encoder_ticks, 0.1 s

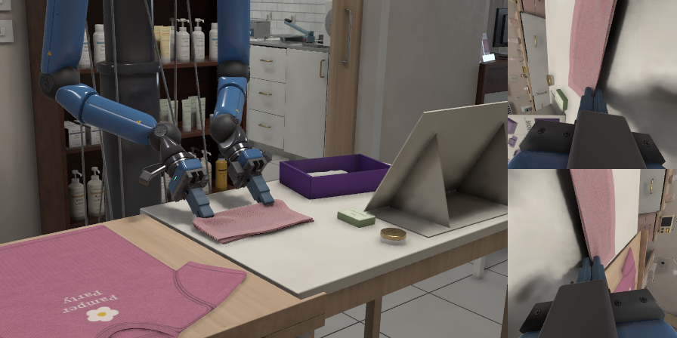R joints -28 -20 96 -39 -37 -37, 438 -118 804, 77 -1 -64, 64 -1 77, 6. L joints -40 -14 93 -43 -44 -28, 441 51 806, 77 -2 -64, -64 1 -77, 6. Torso joints 748. Base. Camera 1555 -871 1272, -76 60 -26, 62 79 2
1724,1823,3143,1604,1629,1623,6,1591,1884,3101,1555,1545,1724,6,748,0,0,2048

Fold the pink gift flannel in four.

1721,1818,3154,1607,1620,1620,21,1588,1878,3114,1558,1537,1720,22,748,0,0,2048
